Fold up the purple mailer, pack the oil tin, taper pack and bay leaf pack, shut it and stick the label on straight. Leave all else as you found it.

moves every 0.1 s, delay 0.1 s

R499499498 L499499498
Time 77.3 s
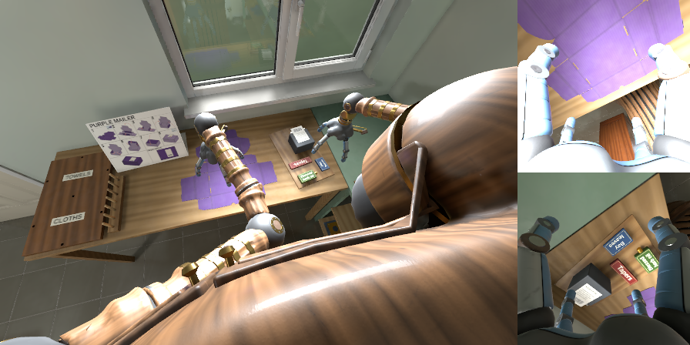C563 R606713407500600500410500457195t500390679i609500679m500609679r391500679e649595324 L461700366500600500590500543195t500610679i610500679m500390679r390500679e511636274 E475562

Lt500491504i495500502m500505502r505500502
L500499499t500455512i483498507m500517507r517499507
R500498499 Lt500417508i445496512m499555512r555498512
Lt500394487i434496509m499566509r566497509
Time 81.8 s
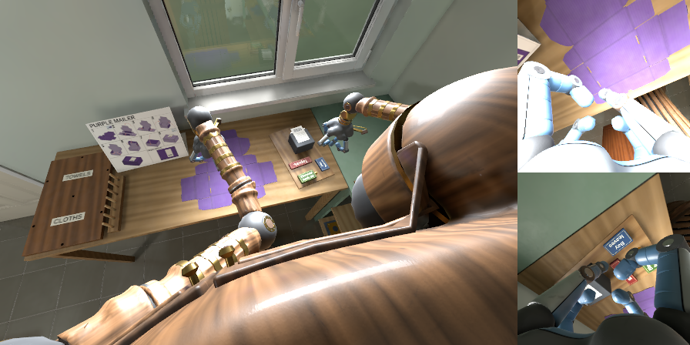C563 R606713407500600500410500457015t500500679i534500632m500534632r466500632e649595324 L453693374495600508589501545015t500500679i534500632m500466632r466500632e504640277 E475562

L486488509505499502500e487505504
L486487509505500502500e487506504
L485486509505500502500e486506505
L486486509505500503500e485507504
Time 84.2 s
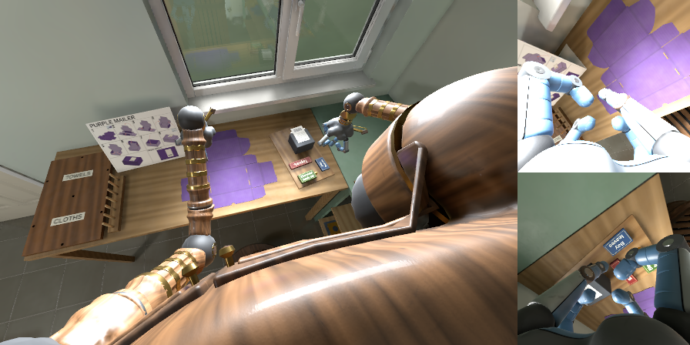C563 R606713407500600500410500457015t500500679i534500632m500534632r466500632e649595324 L444680383483591537596507528015t500500679i534500632m500466632r466500632e457665263 E475562

L524522476497506497500e487508481
L526524473496506496500e488508480
L529526470495507496500e490508479
L531526467495507495500e492507479
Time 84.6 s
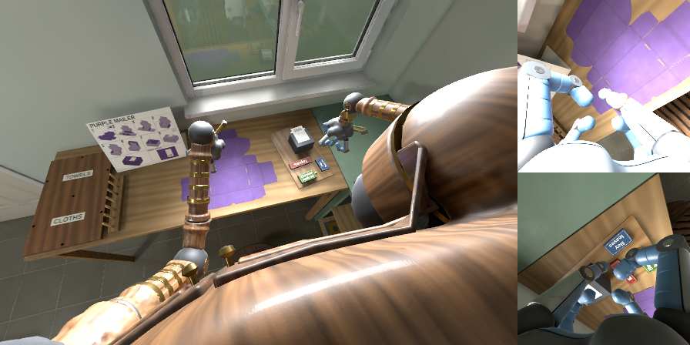C563 R606713407500600500410500457015t500500679i534500632m500534632r466500632e649595324 L455691372489594533598505519015t500500679i534500632m500466632r466500632e451669253 E475562

L534524466495507494500e493506479
L536521467495508493500e494505482
L535514474496510493500e496503489
L531504485498512493500e496500498
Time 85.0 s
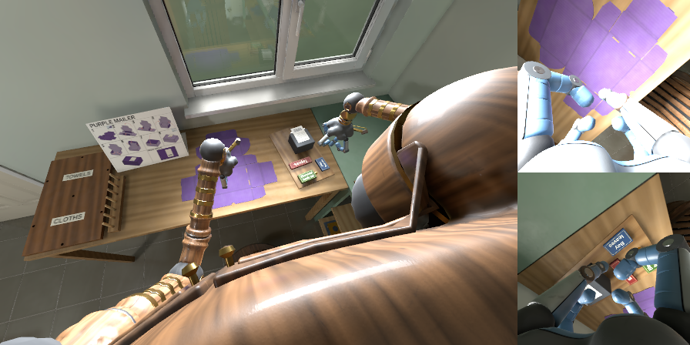C562 R606713407500600500410500457015t500500679i534500632m500534632r466500632e649595324 L472701358501596527600497507015t500500679i534500632m500466632r466500632e449672243 E475562

L525494498500513493500e494498507
L517485511503513493500e492496516
L510478521505514493500e489495522
L503472528508515495500e486493527
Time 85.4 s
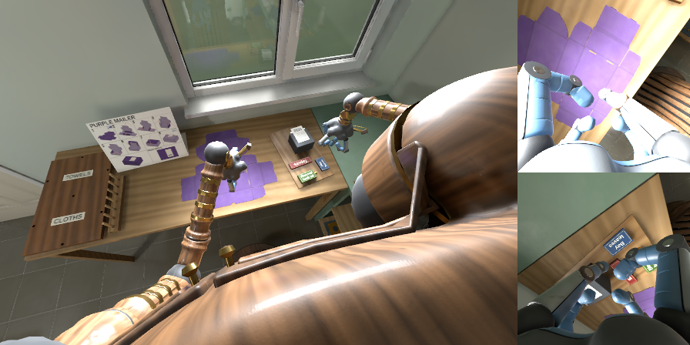C562 R606713407500600500410500457015t500500679i534500632m500534632r466500632e649595325 L482698359515595527598488487015t500500679i534500632m500466632r466500632e445671248 E475562

L497467532510516496500e482491529
L491464534511516497500e478489531
L486463534511516499500e475487531
L482463532511515500500e473485529
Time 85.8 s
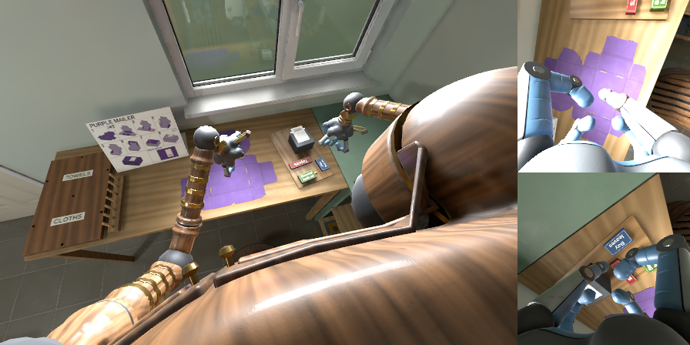C563 R606713407500600500410500457015t500500679i534500632m500534632r466500632e649595324 L482684374527590535592488462015t500500679i534500632m500466632r466500632e436666260 E475562

L479464529512515501500e470485525
L476465525512515502500e468484522
L474467522511514502500e466483520
L473469519510513503500e465482518
